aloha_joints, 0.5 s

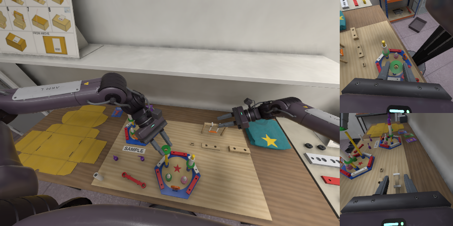R joints 89 55 -107 76 -40 54 39, 564 -199 136, 0 84 -54, 100 0 0, 42. L joints 103 58 -100 125 -56 37 49, 332 62 211, -33 -58 -75, -87 50 0, 36. Torso joints 689. Base. Camera 135 12 620, 68 11 -73, 16 -99 0
[1.795, 1.007, -1.744, 2.182, -0.985, 0.652, 0.856, 0.32, 1.551, 0.958, -1.868, 1.321, -0.698, 0.951, 0.684, 0.38, 0.689, 0.000, 0.000, 0.000]

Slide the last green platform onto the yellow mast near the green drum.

[1.770, 0.998, -1.757, 2.175, -0.973, 0.626, 0.840, 0.00, 1.551, 0.958, -1.868, 1.321, -0.698, 0.951, 0.684, 0.38, 0.689, 0.000, 0.000, 0.000]
